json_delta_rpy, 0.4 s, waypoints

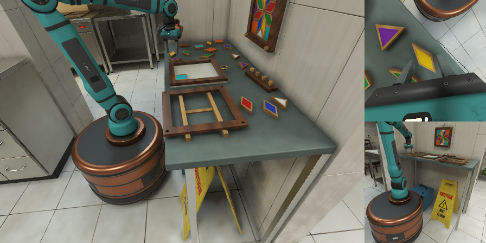R 422 185 886, 0 0 -100, -83 55 0, 57. Camera 396 -921 1232, 4 78 -63, 99 -10 -6

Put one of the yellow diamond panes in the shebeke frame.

{"arm": {"position": {"x": 0.0, "y": -0.4, "z": -4.3}}}
